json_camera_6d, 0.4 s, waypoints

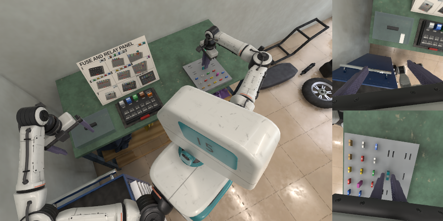R 262 -306 1162, 5 43 90, -45 -79 41, 21. L -382 131 744, 5 43 90, 70 -66 27, 128. Base. Camera 1822, -5 -43 -90
{"right": {"position": [0.262, -0.306, 1.162], "rotation": [-0.891, 0.426, -0.154, -0.450, -0.793, 0.410], "gripper": 0.021}, "left": {"position": [-0.382, 0.131, 0.744], "rotation": [-0.710, -0.617, 0.339, 0.702, -0.657, 0.274], "gripper": 0.128}, "base": [0.000, 0.000, 0.000]}

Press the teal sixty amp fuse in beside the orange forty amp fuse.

{"right": {"position": [0.262, -0.298, 1.181], "rotation": [-0.891, 0.427, -0.153, -0.450, -0.793, 0.410], "gripper": 0.021}, "left": {"position": [-0.382, 0.130, 0.745], "rotation": [-0.710, -0.617, 0.339, 0.702, -0.657, 0.274], "gripper": 0.128}, "base": [0.000, 0.000, 0.000]}
